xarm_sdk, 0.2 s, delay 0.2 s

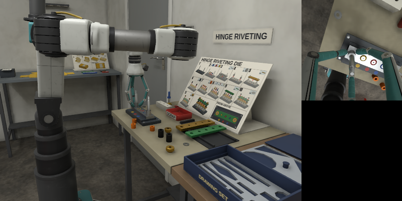R 397 48 48, 1 0 -100, -7 -100 0, 25, tips 0 -20 199, 17 9 199, -16 9 199. Base. Camera 28 -931 356, 40 88 -27, 91 -42 0
arm.set_servo_cartesian([396.9, 47.6, 47.8, -179.9, -0.3, -4.2])
arm.set_gripper_position(122)
arm.move_thumb(0.0, -19.5, 198.8)
arm.move_index(16.7, 8.9, 199.3)
arm.move_middle(-16.0, 9.1, 199.1)
base.move(0.0, 0.0, 0.0)

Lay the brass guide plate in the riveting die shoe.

arm.set_servo_cartesian([397.1, 46.8, 58.0, -179.9, -0.3, -4.2])
arm.set_gripper_position(147)
arm.move_thumb(0.0, -21.9, 198.8)
arm.move_index(18.1, 10.7, 199.3)
arm.move_middle(-18.5, 10.7, 199.1)
base.move(0.0, 0.1, 0.0)
